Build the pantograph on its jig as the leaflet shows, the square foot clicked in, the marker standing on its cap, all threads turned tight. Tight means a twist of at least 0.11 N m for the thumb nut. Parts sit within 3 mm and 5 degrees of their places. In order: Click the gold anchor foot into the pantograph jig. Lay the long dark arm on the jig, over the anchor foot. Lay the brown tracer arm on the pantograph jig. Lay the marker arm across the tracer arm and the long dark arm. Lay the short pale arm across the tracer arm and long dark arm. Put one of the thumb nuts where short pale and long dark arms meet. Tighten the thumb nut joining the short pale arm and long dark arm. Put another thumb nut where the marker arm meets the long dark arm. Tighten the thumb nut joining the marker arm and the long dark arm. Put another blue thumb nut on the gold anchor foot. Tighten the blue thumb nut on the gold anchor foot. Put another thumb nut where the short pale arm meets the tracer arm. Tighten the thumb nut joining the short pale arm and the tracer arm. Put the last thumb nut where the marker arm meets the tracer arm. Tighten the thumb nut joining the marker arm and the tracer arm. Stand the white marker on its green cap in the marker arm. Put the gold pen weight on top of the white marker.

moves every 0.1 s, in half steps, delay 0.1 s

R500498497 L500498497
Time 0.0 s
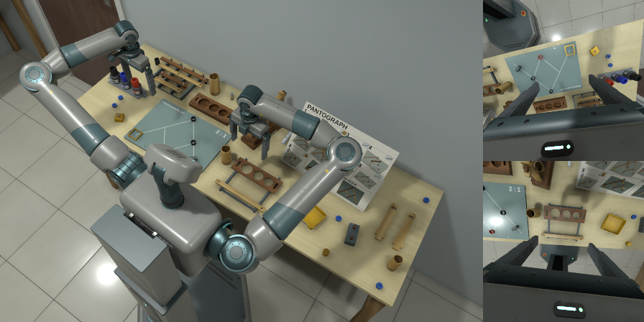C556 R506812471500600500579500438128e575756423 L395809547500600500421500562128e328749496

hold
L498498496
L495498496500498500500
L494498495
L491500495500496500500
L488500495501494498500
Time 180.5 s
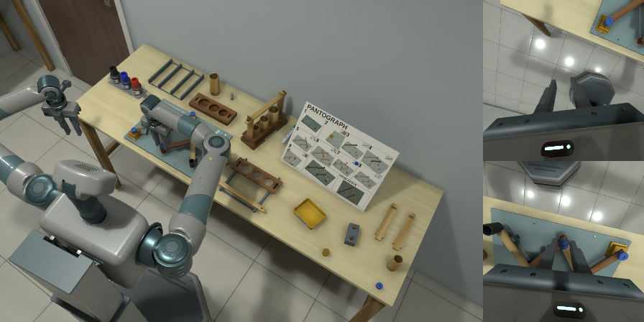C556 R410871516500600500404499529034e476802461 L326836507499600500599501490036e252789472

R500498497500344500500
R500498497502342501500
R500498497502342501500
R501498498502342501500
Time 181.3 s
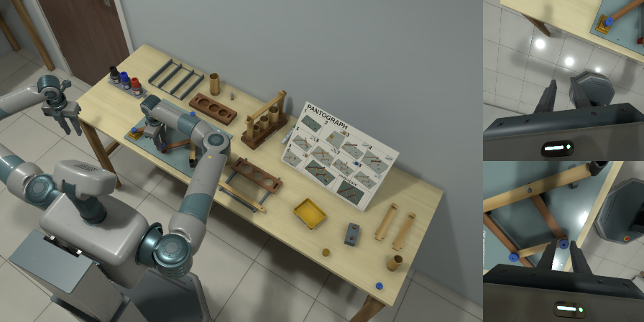C556 R410871516499600500484500401034e476800461 L326836507499600500599501490036e252789472

R501498498500342500500
R500498497500342500500
R500498497500344500500
R500498497502344501500
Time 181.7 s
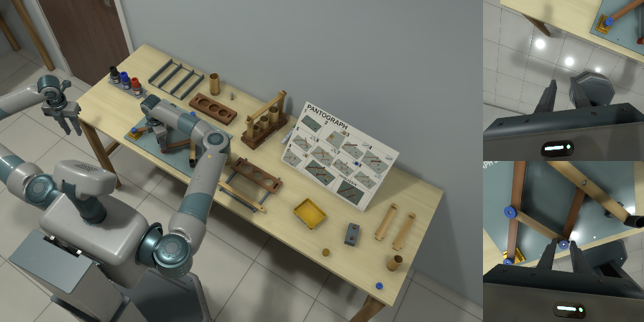C556 R410871516499600500564500423034e476799461 L326836507499600500599501490036e252789472

R501498498502344501500
R503498497503344500500
R503498497501348498500
R501498496501386498500
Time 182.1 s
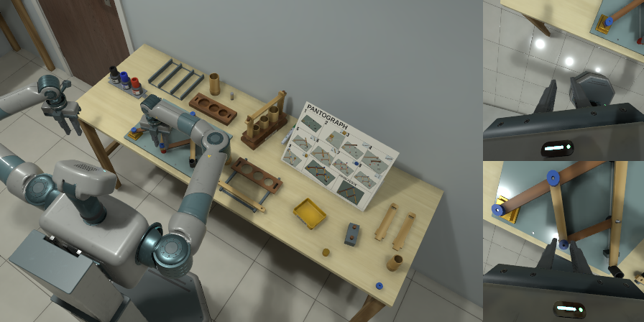C556 R410871516499600500600501498034e476798461 L326836507499600500599501490036e252789472

R500498497500432500500
hold
hold
hold
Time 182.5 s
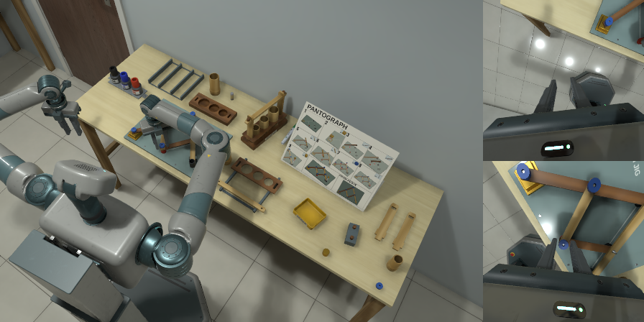C556 R410871516499600500593501536034e476798461 L326836507499600500599501490036e252789472

hold
R501496498500500500478
hold
hold
R500498497
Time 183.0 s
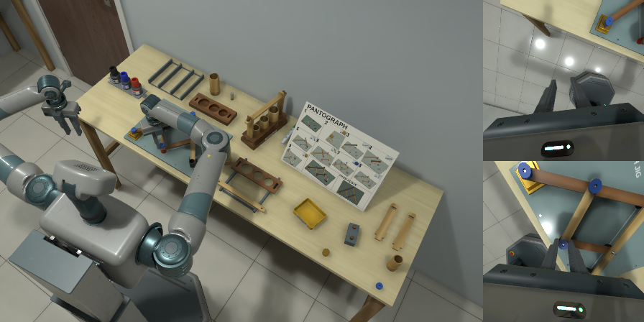C556 R410871516499600500593501537024e476798461 L326836507499600500599501490036e252789472

R500498497500522500500
R500498497500566500500
R500498497500610500500
R500498497500640500500
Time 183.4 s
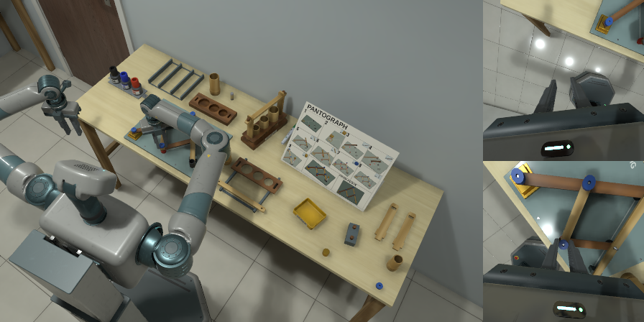C556 R410871516500600500599501511024e476798461 L326836507499600500599501490036e252789472

R500498497500652500500
R500498497500656500500
R500498497500656500500
R500498497500656500500
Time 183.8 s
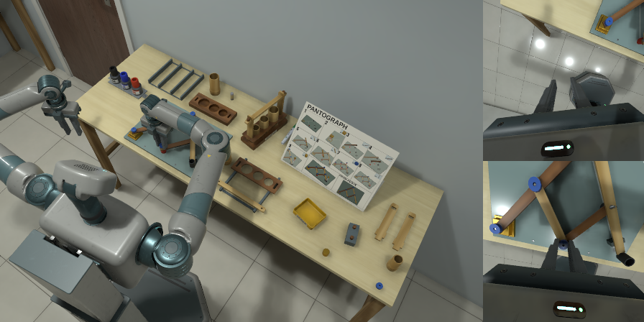C556 R410871516500600500575500434024e476798461 L326836507499600500599501490036e252789472

R500498497500656500500
R500498497500656500500e500516497
R500498497502658501500
R500498497502658501500
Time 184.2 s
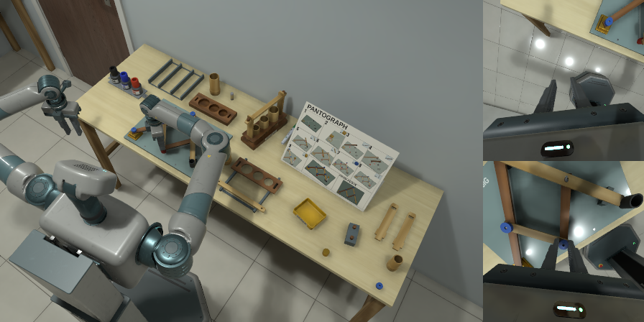C556 R410871516500600500500500400024e476800461 L326836507499600500599501490036e252788472

R500498497500658503500
R500498500500656503500
R500498500500656503500
R500498500500656500500
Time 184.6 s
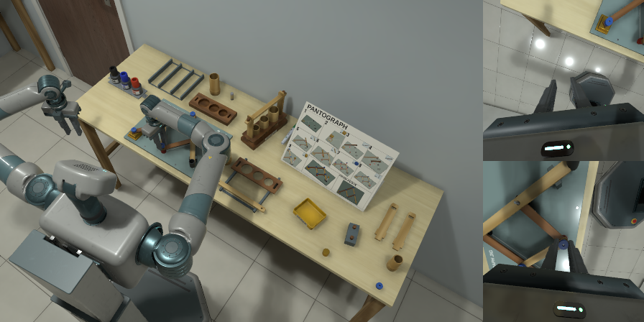C556 R410871516499600500425500434024e476801461 L326836507499600500599501490036e252788472

R501498498500658500500
R501498498500658500500
R501498498502658501500
R501498498502648501500
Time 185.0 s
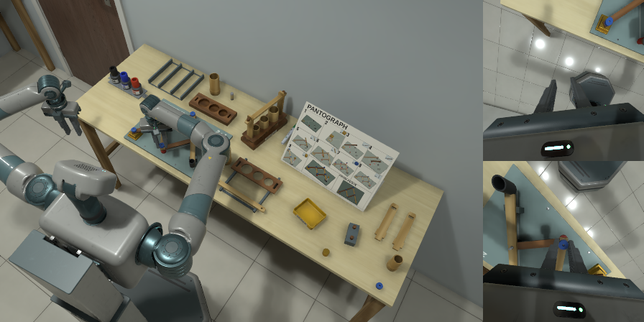C556 R410871516500600500401500513023e475802461 L326836507499600500599501490036e252788472

R500500497500632503500
R501500498500606503500
R501500498500580503500
R501500498500552500511
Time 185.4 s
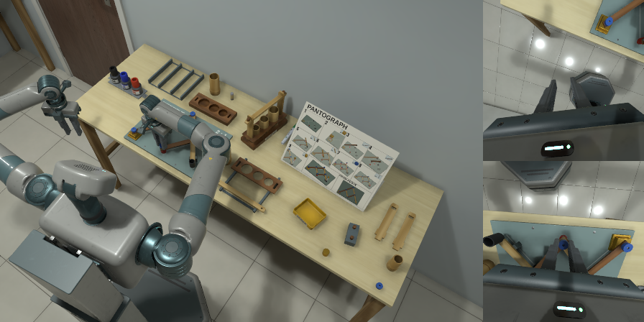C556 R410871516500600500429500570023e476803461 L326836507499600500599501490036e252788472

hold
hold
R501498498
hold
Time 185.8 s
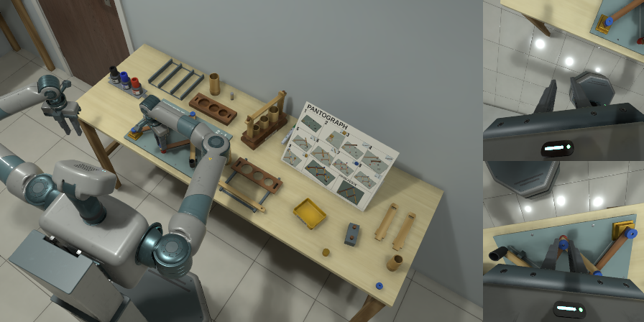C556 R410871516500600500437500578023e475803461 L326836507499600500599501490036e252788472

hold
hold
hold
R500498497502474501500
R500498497502430501500
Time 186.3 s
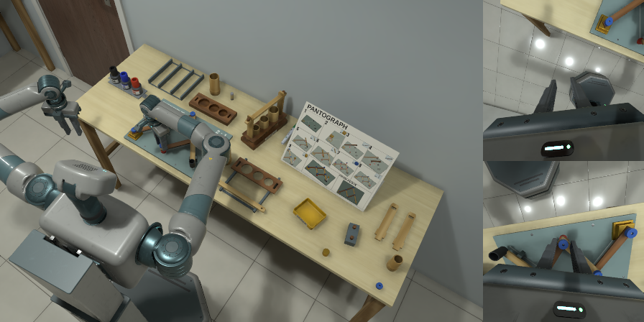C556 R410871516500600500436500577034e476803461 L326836507499600500599501490036e252788472

R500498497502386501500
R501498498500360500500
R501498498500350500500
R500498497500346500500
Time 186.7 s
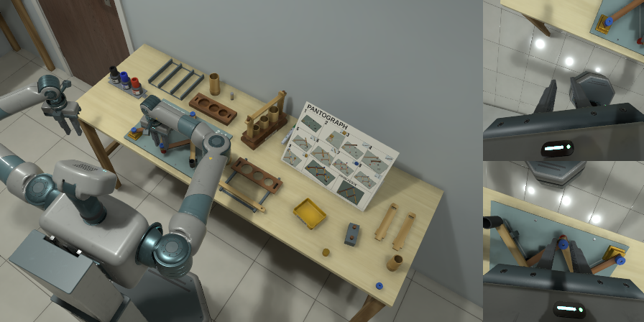C556 R410872516500600500402500521034e476802461 L326836507499600500599501490036e252788472

R500498497502344501500
R500498497502344501500
R503498497503344500500
R503496497503344500500
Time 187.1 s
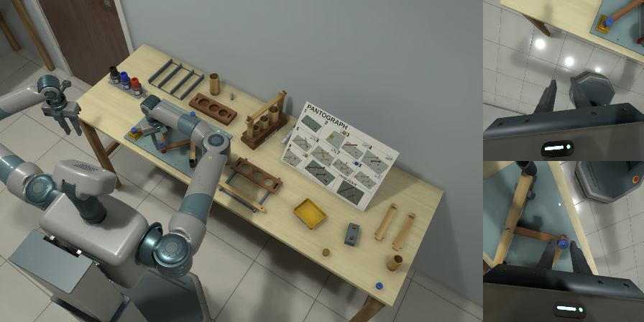C556 R410872516499600500419499441034e476801461 L326836507499600500599501490036e252788472

R503496497501344498500
R500496497500344500500
R500498497500344500500
R500498497500344500500
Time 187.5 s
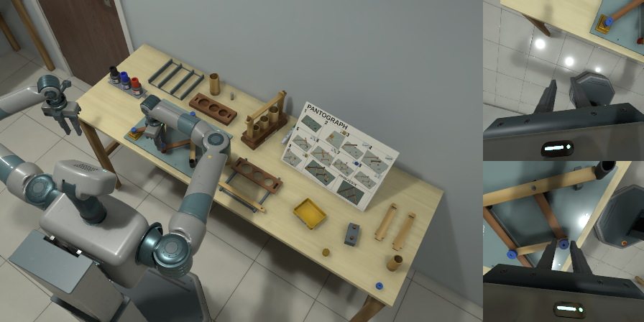C556 R410871516499600500491500400034e476799461 L326836507499600500599501490036e252788472

R500498497502344501500
R500498497502344501500
R500498497502344501500
R503498497501344498500
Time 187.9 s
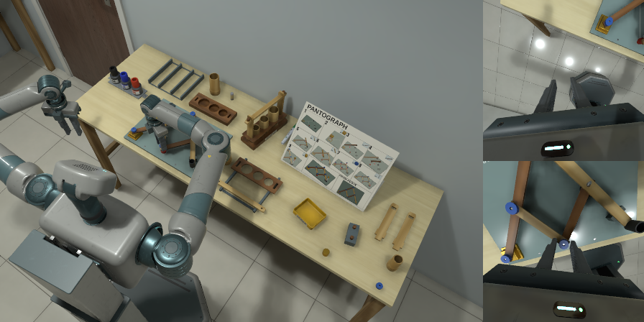C556 R410871516499600500569501428034e476799461 L326836507499600500599501490036e252788472

R503498497501344498500
R501498498501344498500
R500498497500344500500
R500498497500344500500
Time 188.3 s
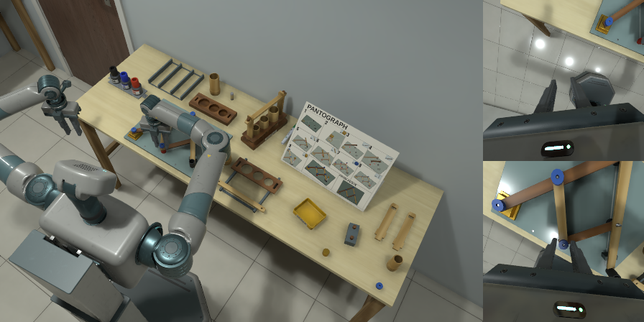C556 R410871516500600500600500504034e476798461 L326836507499600500599501490036e252788472

R500498497500370500500
R501498498502414501500
hold
hold
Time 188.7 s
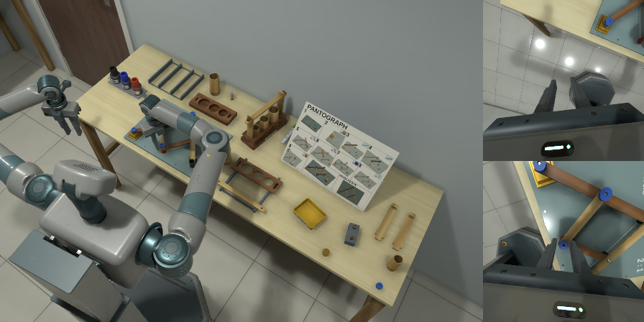C556 R410872516499600500582501558034e476798461 L326836507499600500599501490036e252788472

hold
hold
R500498497501500498478
hold
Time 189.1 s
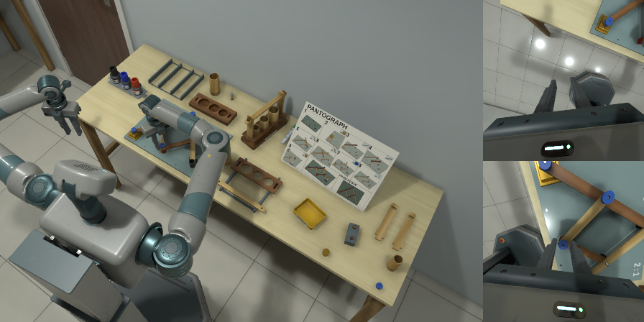C556 R410872516499600500581501559024e476798461 L326836507499600500599501490036e252788472

hold
hold
R501498496500508500500
R501498496500548500500
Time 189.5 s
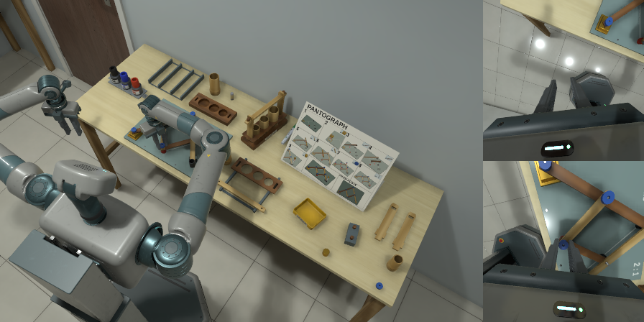C556 R410872516500600500581500558023e476797461 L326836507499600500599501490036e252788472

R503498497500594500500
R501498498499632502500
R501498498499648502500
R500498497499654502500
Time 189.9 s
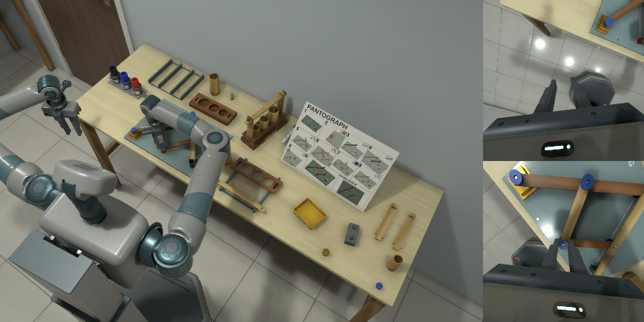C556 R410872516500600500600500504023e476798461 L326836507499600500599501490036e252788472

R500498497499656502500
R500498497499658502500
R500498497499658502500e498514499
R500498497499658502500
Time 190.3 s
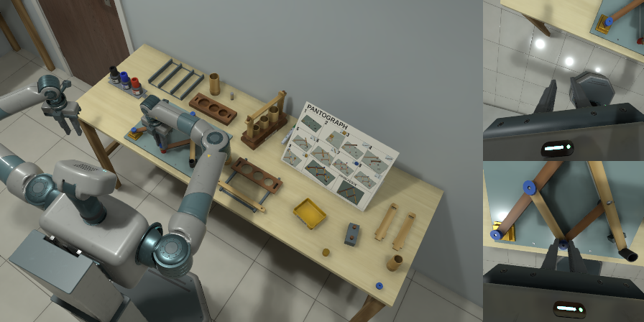C556 R410871516500600500569500428023e476798461 L326836507499600500599501490036e252788472

R500498497499656502500
R500498497500656503500
R500498497502656501500
R498498499502658501500
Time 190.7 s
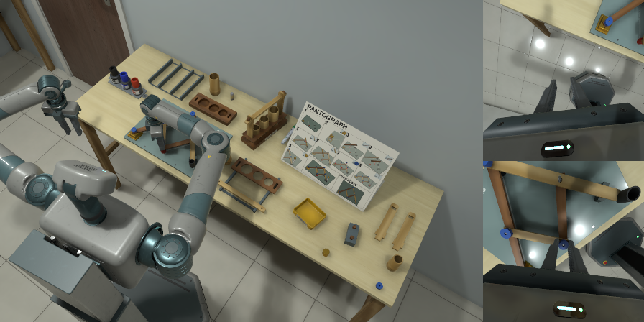C556 R411871516500600500491500400023e476800461 L326836507499600500599501490036e252789472

R498498499500658500500
R498498499499658502500
R498498499502658501500
R500498500502658501500
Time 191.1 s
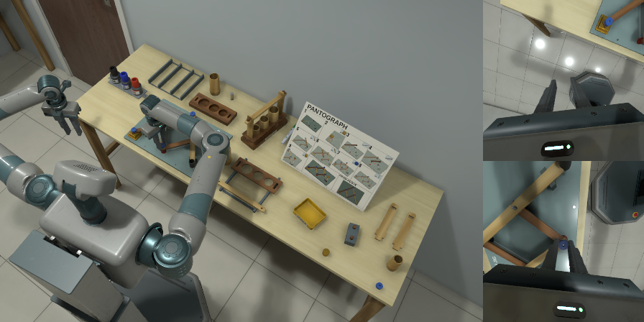C556 R410872516500600499419500442023e475800461 L326836507499600500599501490036e252789472

R500498500502658501500
R500498500502656501500
R500498500502656501500
R500498500502654501500e498516499
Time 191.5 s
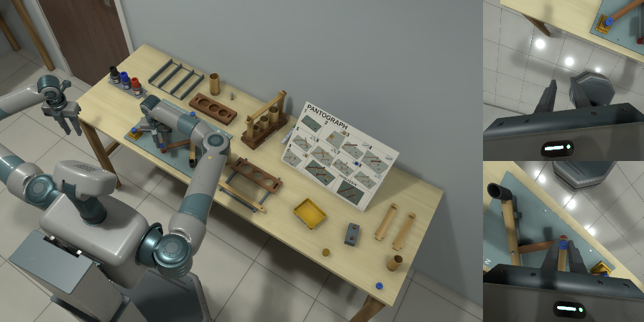C556 R410872516500600500403500523023e476801461 L326836507499600500599501490036e252789472

R500498500502642501500
R500498500502622501500
R500498500500592500500
R501498498500566500511
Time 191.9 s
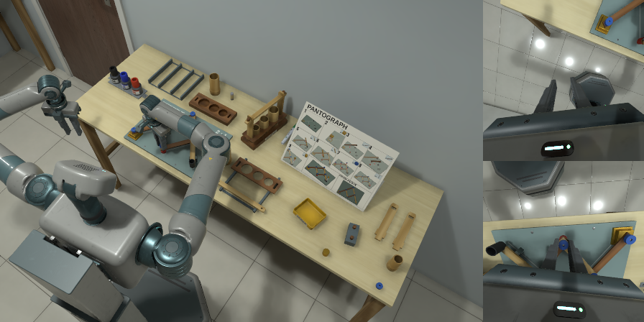C556 R410872516500600500440500580023e475803461 L326836507499600500599501490036e252789472

R501498498502538501500
hold
hold
R501498498500494500500
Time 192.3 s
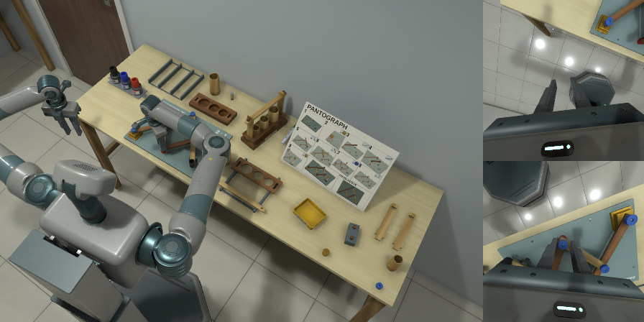C556 R410872516499600500455499589034e476804461 L326836507499600500599501490036e252789472

R501498498500454500500
R501498498500410500500
R500498497501372498500
R503498497501356498500
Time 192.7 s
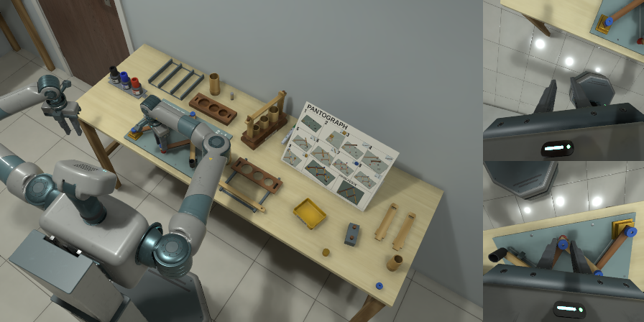C556 R410872516500600500426500567034e476803461 L326836507499600500599501490036e252789472

R500498497503350500500
R500498497502348501500
R500498497500348500500
R500498497500348500500
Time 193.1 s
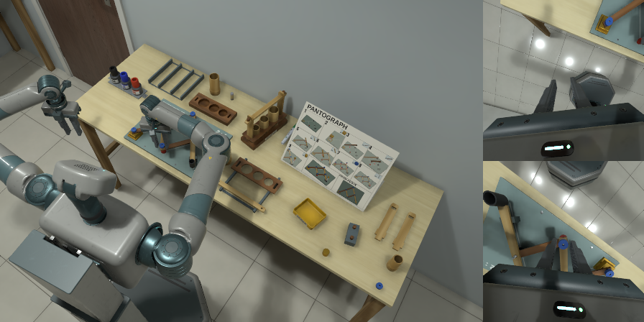C556 R410872516500600500400500491034e476801461 L326836507499600500599501490036e252789472

R501498498500348500500
R501498498502348501500
R503498497502348501500
R501496496502346501500
